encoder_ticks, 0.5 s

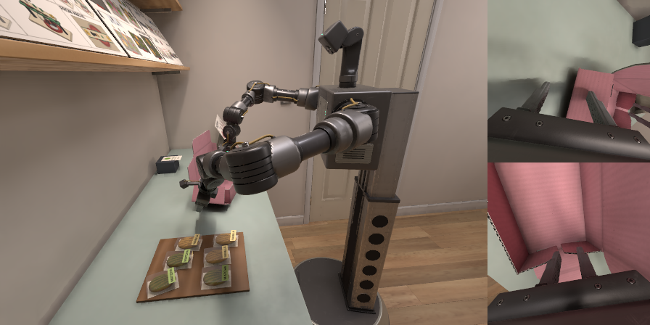R joints 100 12 -116 91 -63 -3 -101, 587 -110 77, 22 0 -97, 97 0 22, 31. L joints 84 46 -102 101 -36 -11 -35, 612 210 68, 43 -45 -78, 0 -87 49, 71. Torso joints 756. Base. Camera 278 968 552, 18 -91 -37, -98 -17 -5
3186,2183,728,3080,1327,2014,894,31,3002,2576,890,3196,1637,1927,1645,71,756,0,0,2048

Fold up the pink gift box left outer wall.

3178,2182,723,3067,1331,2023,883,32,3015,2478,894,3242,1626,1791,1752,61,753,0,0,2048
